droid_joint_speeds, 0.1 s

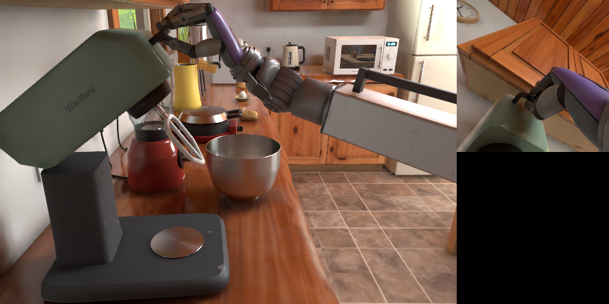R joints -56 101 194 132 -43 -115, 383 754 455, -10 100 -2, 0 2 100, 2, tips 15 38 121, 22 55 121, 6 54 123, -13 55 120, -28 54 107. Torso joints 638. Camera -234 637 477, 93 2 -36, 2 -100 -1

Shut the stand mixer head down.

[0.14, -0.18, -0.124, -0.08, -0.17, 0.04, 1.00, 0.000, 0.000, 0.000, 0.000, 0.000, 0.000, 0.000, 0.000, 0.000, 0.000, 0.000, 0.000, 0.000, 0.000, 0.000, 0.000]
